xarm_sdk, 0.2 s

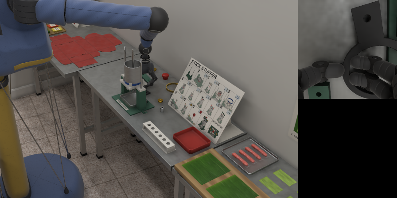R 706 -92 1, 0 0 -100, -100 6 0, 8, tips 0 -16 156, 15 14 158, -15 14 159. Base. Camera -200 -2009 1330, 36 75 -56, 90 -43 1
arm.set_servo_cartesian([706.3, -91.7, 0.6, 179.8, 0.0, -93.4])
arm.set_gripper_position(43)
arm.move_thumb(0.0, -16.4, 156.4)
arm.move_index(15.2, 14.0, 158.5)
arm.move_middle(-15.2, 13.5, 158.5)
base.move(0.0, 0.0, 0.0)

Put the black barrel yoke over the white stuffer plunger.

arm.set_servo_cartesian([706.3, -91.7, 0.5, 179.8, 0.1, -93.4])
arm.set_gripper_position(0)
arm.move_thumb(0.0, -1.4, 148.5)
arm.move_index(15.2, -0.1, 152.8)
arm.move_middle(-15.2, 1.6, 152.5)
